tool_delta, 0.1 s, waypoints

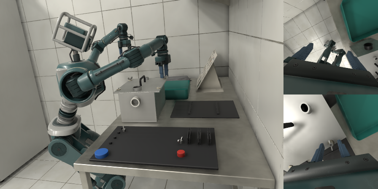R 112 267 1320, 0 100 0, 58 0 81, 44. L -135 162 1634, 0 100 0, 60 0 -80, 110. Base. Camera 464, -3 27 96, 99 10 0

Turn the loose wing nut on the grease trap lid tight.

R500500505500500494460 L499501500501500501500 B500500500
